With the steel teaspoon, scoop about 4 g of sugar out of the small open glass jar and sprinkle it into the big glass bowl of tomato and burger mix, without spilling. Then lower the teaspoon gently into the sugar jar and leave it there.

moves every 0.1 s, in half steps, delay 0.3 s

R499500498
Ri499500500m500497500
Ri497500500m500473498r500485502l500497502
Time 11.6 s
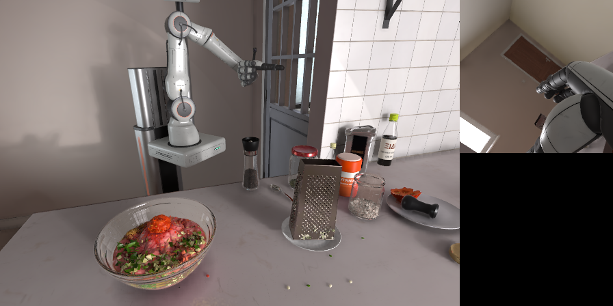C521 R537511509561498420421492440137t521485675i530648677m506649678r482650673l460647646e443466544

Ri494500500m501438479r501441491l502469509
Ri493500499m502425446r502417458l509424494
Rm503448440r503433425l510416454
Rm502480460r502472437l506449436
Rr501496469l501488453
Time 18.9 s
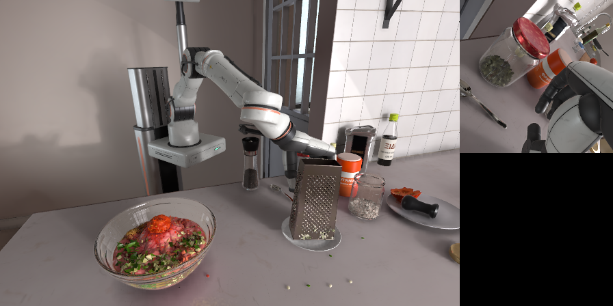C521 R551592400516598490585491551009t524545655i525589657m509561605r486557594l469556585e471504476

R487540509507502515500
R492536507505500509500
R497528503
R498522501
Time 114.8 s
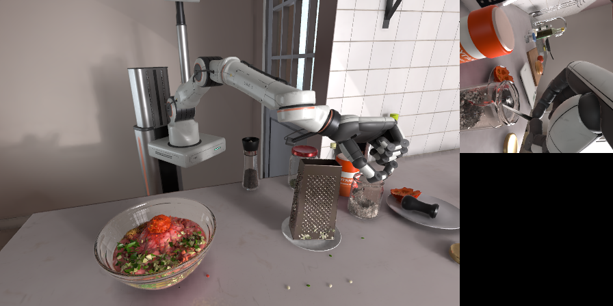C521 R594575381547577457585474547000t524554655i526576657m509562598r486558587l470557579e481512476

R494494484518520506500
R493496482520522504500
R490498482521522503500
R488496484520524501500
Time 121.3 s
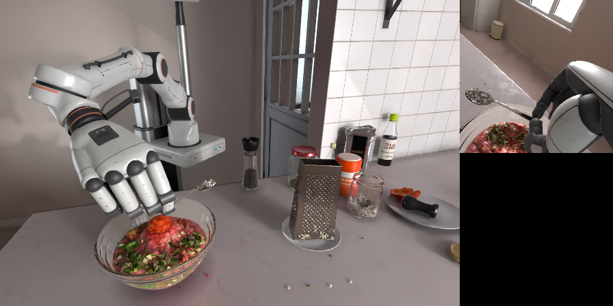C521 R462569341533594501561480423000t524554655i526576657m509562598r486558587l470557579e430509465

R445502476491502505500
R449496478487500509500
R456488480484498512500
R473478484479496515500
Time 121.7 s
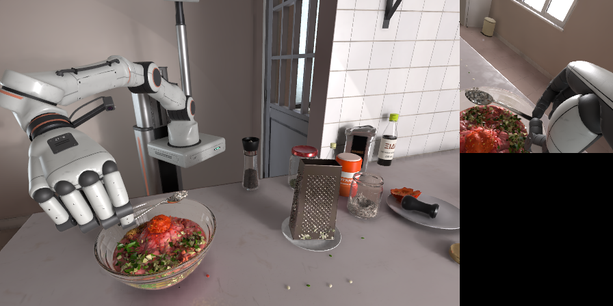C521 R448571335530595495559477423000t525555655i527576657m509562598r486558587l470557579e424517462

R489474491476492521500
R502470496473488524500
R507468499471486522500
R507470502472488519500
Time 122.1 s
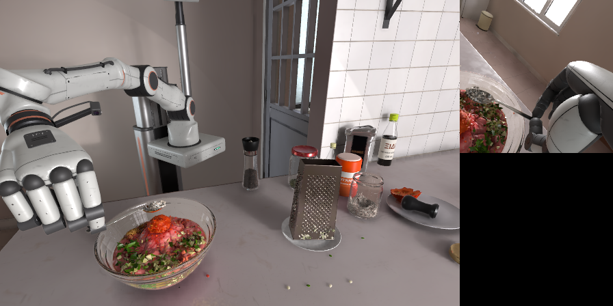C521 R441568330520596482565473429000t525555655i527576657m509562598r486558587l470557579e424514463

R505470503472488519500
R508470506473486518500
R509470508475486517500
R508472509475488517500
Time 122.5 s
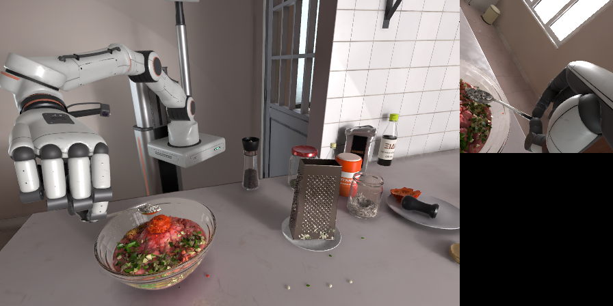C521 R442561328508593463576470442000t525555655i527577657m509562598r486558587l470557579e426503470

R508474512476488515500
R509476513475488514500
R507476515475490514500
R506478519475490514500
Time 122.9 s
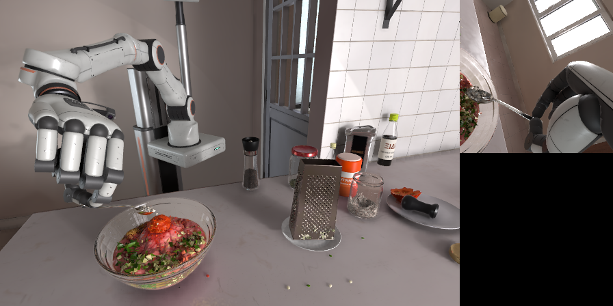C521 R444555328501584446584470455000t525555655i527577657m509562598r486558587l470557579e428495476

R508478522474490512500
R507482523474490512500
R507484523474490512500
R505486524474492512500
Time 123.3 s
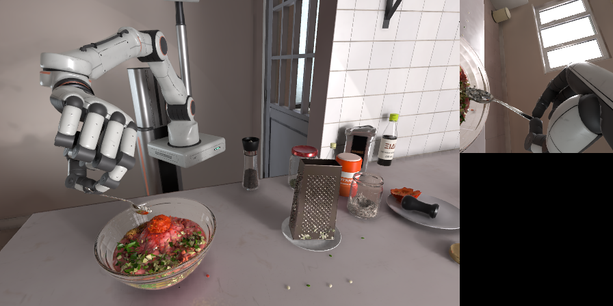C521 R445550330498572430590471468000t525555655i527577657m509562598r486558587l470557579e430487483

R504486526472492511500
R505488527472490511500
R502492527474492509500
R503494521480494507500
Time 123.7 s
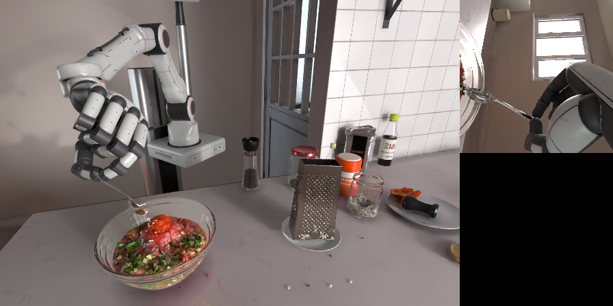C521 R446546334497555417594474479000t525555655i527577657m509562598r486558587l470557579e431482490

R503496516485496505500
R502496509
hold
hold
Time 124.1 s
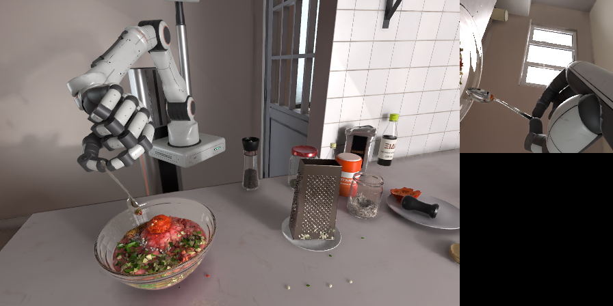C521 R447544338498541409596476487000t525555654i527577657m509562598r486558587l470557579e431480494

hold
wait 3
R503496503498500501500
hold
R501498504
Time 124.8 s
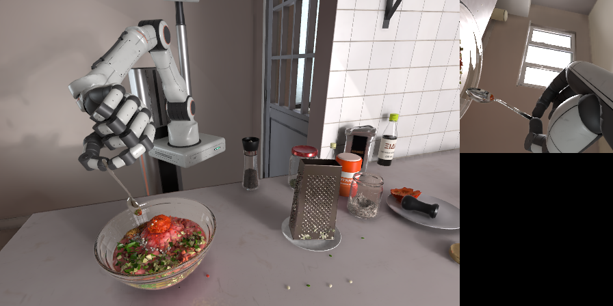C521 R447544338498540409596476487000t525555654i527577657m509562598r486558587l470557579e431480494

hold
R501498504
R508496506500498500500
R516496510t500503499i501495497
R531494518501496502500
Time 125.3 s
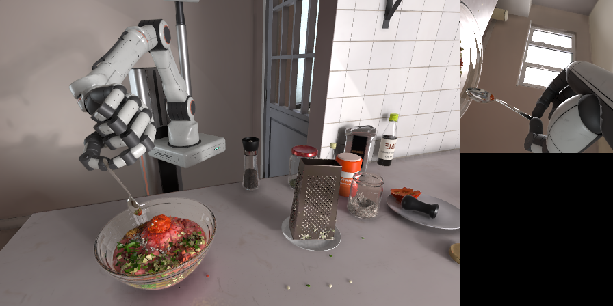C521 R447544338498540408596477488000t525555654i527577657m509562598r486558587l470557579e431479494

R548492525503492500500
R562490531503490500500
R568492536503490500500
R575492541503490500500
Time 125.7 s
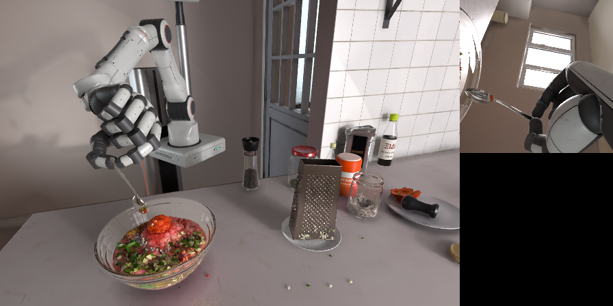C521 R452543341500541409597477490000t525555655i527576657m509562598r486558587l470557579e433478496

R579492543503488500500
R583492544504486502500
R585494546504486502500
R587494549503486500500
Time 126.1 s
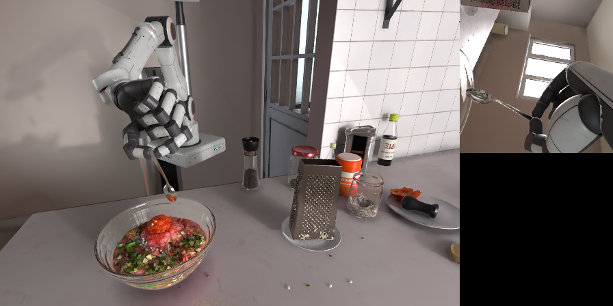C521 R468542348507542410597477497000t525555655i527576657m509562598r486558587l470557579e437475501

R590494552503484500500
R590494552503484500500
R588496550503484500500
R589496548503484500500
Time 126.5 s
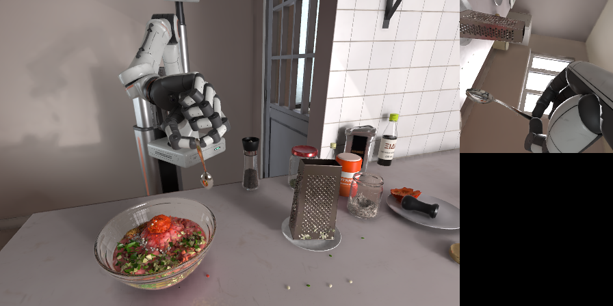C521 R487541358515545412598479506000t525555655i527576657m509562598r486558587l470557579e441473507

R590496546504484499500
R592498542504484499500
R592496537502484499500
R596496531503486497500
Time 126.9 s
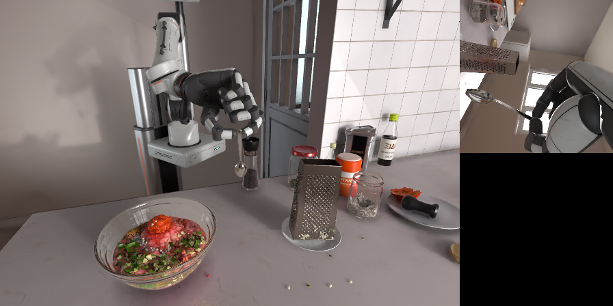C521 R508540369524547415596479516000t525555655i527576657m509562598r486558587l470557579e444471510

R599496526504486499500
R598496519504484499500
R600496514504484499500
R600496512504486499500
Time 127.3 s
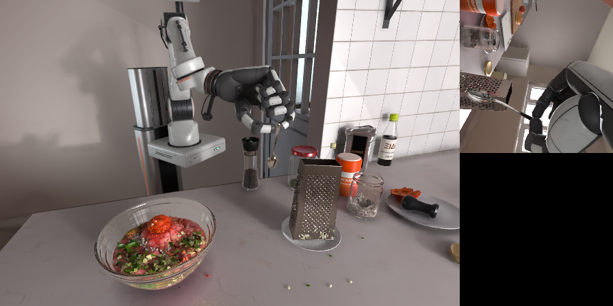C521 R530541376533549419594478525000t525555655i527576657m509562598r486558587l470557579e449472509

R602494507504486499500
R600496503504486499500
R599498502504486499500
R596498501504486499500
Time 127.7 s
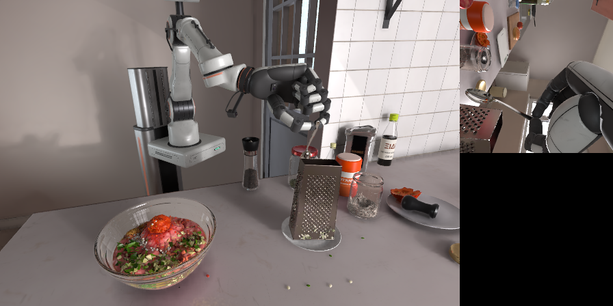C521 R552540379541552425591478534000t525555655i527576657m509562598r486558587l470557579e457477502

R596500501504486499500
R592508500503486497500
R585518501503486497500
R565534502500486497500
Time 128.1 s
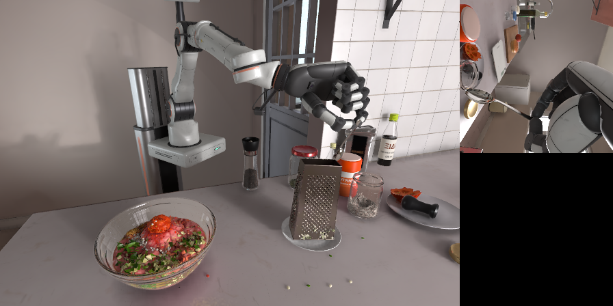C521 R575541380548555432587477542000t525555655i527576657m509562598r486558587l470557579e467485493

R544550505497486497500
R518558503497490497500
R501558504496492495500
R494554508495496497500
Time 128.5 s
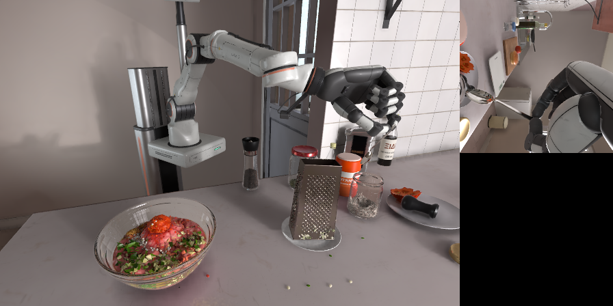C521 R592547380554557438583476551000t525555655i527576657m509562598r486558587l470557579e475496486

R495548510495498497500
R497540508496498498500
R495536507497500500500
R495532507497500500500
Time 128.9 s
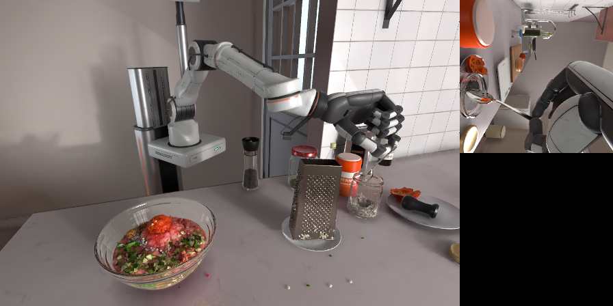C521 R593559382558554439580476555000t525555655i527576657m509562598r486558587l470557579e476498484

R497528508
R497526508
R497522505501500502500
R497518505
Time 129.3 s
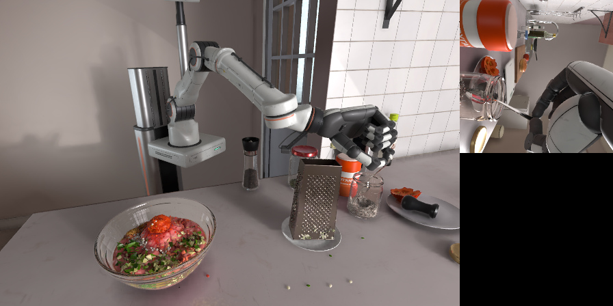C521 R593567383559551438579477556000t525555655i527576657m509562598r486558587l470557579e477499483

R497516505
R498516504503500500500
R498514504
R497508503
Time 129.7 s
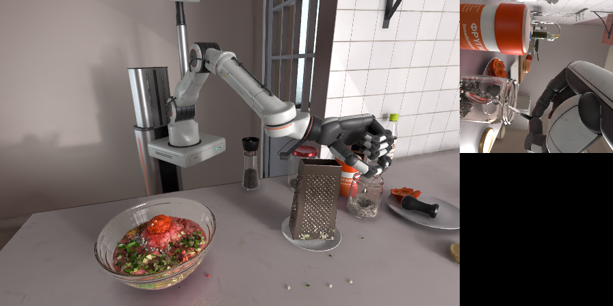C521 R593572384559552438580477556000t525555655i527576657m509562598r486558587l470557579e477500483

R497506503
R498502501501500502500
hold
hold
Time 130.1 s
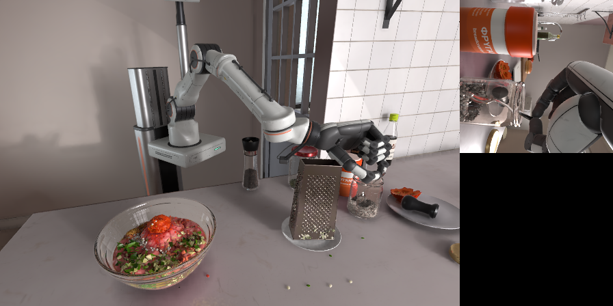C521 R592575384559553439580476556000t525555655i527576657m509562598r486558587l470557579e478501482

hold
hold
hold
R497498503
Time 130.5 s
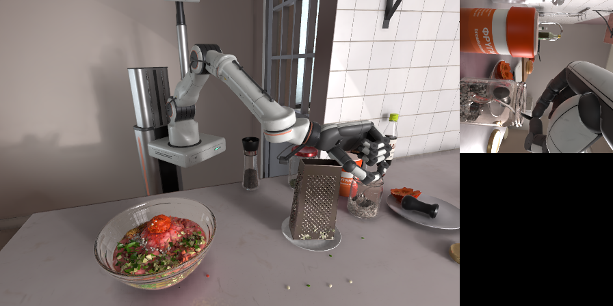C521 R592576384558554439580476555000t525555655i527576657m509562598r486558587l470557579e478501482

R496498501
hold
hold
hold
hold
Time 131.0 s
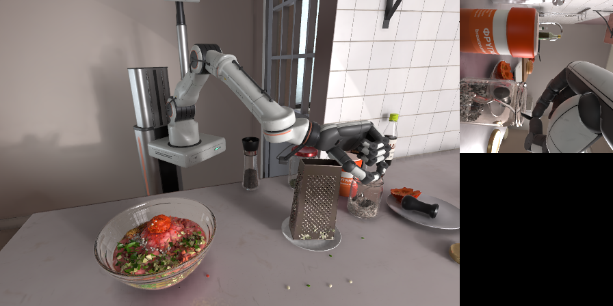C521 R592576384558554439580476555000t525555655i527576657m509562598r486558587l470557579e478501482

hold
hold
hold
hold
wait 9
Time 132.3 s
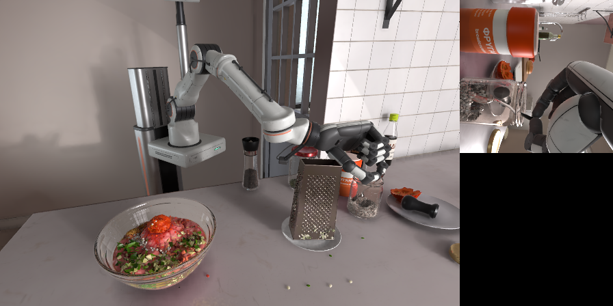C521 R592576384558554439580476555000t525555655i527576657m509562598r486558587l470557579e478501482

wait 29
Rt500502500
Rt500501500i500498499
Rt500499500i500501500l500500501
Rl500500501
Rt500498500i500502500l500500499
Rt500497500i500503500l500500499
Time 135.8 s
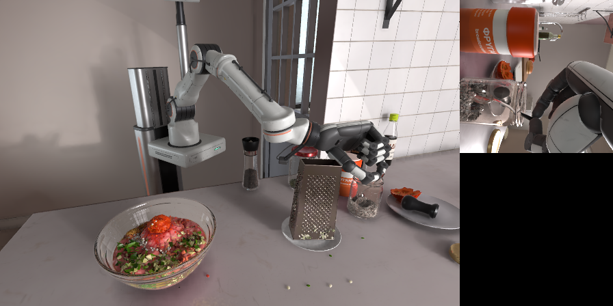C521 R592576384558554439580476555000t525554655i527577657m509562598r486558587l470557579e478501482

Rt500492500i499509500m500500503r500500503l501500502
Rt500488500i498513499m500499505l501499504
Ri498511499m499499506r500500503l501498504
Rr500500503l500500502
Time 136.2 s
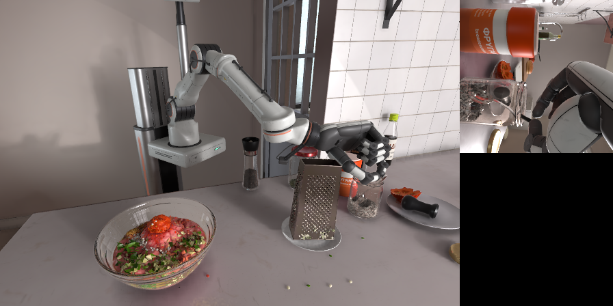C521 R592576384558554439580476555000t525550655i527581657m509562599r486558587l469557579e478501482

Rm500500502r500500503l500500502
hold
Rm500500501r500499502
hold
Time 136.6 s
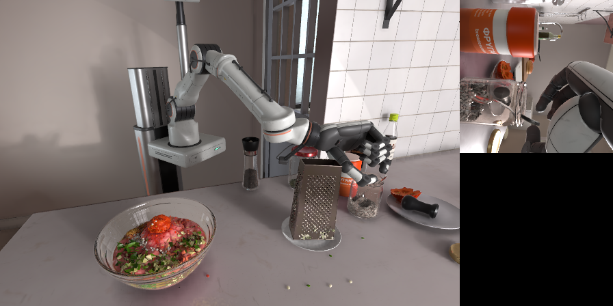C521 R592576384558554439580476555015t524540655i525592656m509561604r486558592l469556583e478501482

hold
hold
hold
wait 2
R498492501
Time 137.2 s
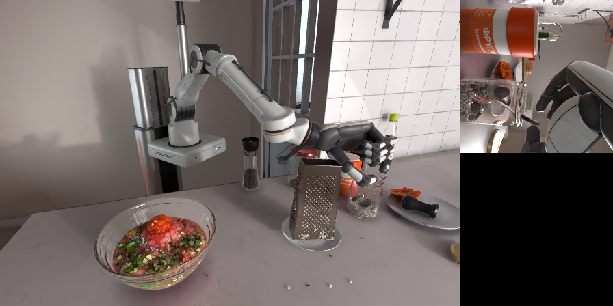C521 R592576384558554439580476555015t524540655i525593656m509561605r486557594l469556584e478501482

R499484498
R497474497501500502500
R496466498503500503500
R496456501507500505500
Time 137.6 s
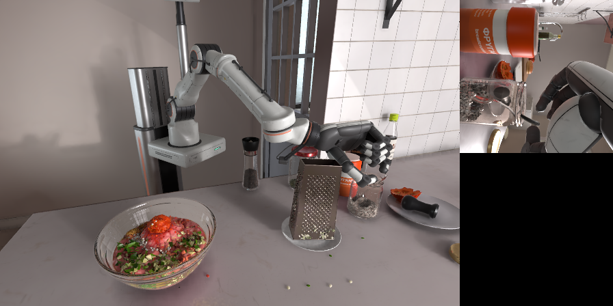C521 R592575384558554439580476555015t524540655i525593656m509561605r486557594l469556584e477501482

R491450505509500508500
R488448508511500509500
R485440510512502511500
R483436514515500514500
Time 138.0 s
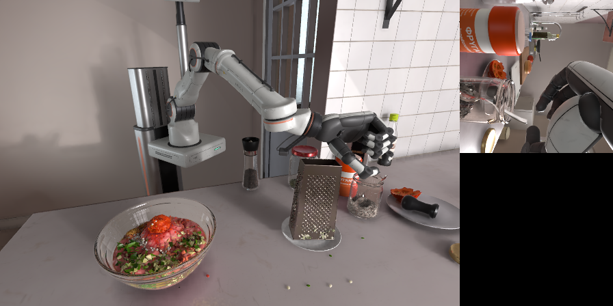C521 R591568384557558441580477555015t524540655i525593656m509561605r486557594l469556584e476498484

R482430519516500515500
R482434519517500517500
R483442517516500515500
R486456515512500511500
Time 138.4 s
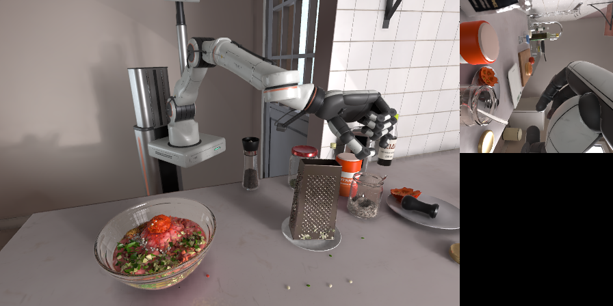C521 R588556387551568447582479553015t524540655i525593656m509561605r486557594l469556584e474495486

R489472509508500506500
R494486505504500505500
R497494503
hold
